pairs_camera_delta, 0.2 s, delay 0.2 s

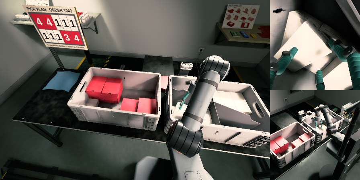R 365 131 853, -16 84 52, 45 -41 79, 90. Base. Head 10 49. Camera 871, 0 -66 -75

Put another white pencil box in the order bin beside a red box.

position x=-15 y=-10 z=-27 rotation rx=+0.4 ry=-15.6 rz=-6.3 grip=+30 | base forward=+0 left=+0 turn_left=+0.0
